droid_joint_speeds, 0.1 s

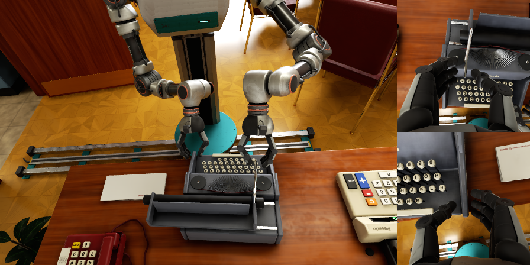R joints 21 -5 -50 95 -15 -93 143, 582 -3 60, 56 -5 -82, -9 -100 0, 28, tips 0 -24 145, 23 22 146, 0 22 146, -23 22 146. L joints 53 34 -45 90 -141 79 -58, 708 211 173, 58 -5 -81, -8 -100 0, 25, tips 0 23 144, 23 -20 146, 0 -20 146, -23 -20 146. Torso joints 705. Camera 1149 106 851, -64 -8 -76, 0 99 -11

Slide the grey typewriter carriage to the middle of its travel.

[0.02, -0.01, 0.01, -0.15, 0.01, 0.12, 0.02, 0.84, 0.000, 0.014, 0.000, 0.000, -0.012, 0.000, 0.000, -0.012, 0.000, 0.000, -0.012, 0.000, -0.02, -0.01, -0.01, -0.08, -0.01, -0.08, -0.04, 0.85, 0.000, 0.000, 0.000, 0.000, 0.012, 0.000, 0.000, 0.012, 0.000, 0.000, 0.012, 0.000, 0.000]
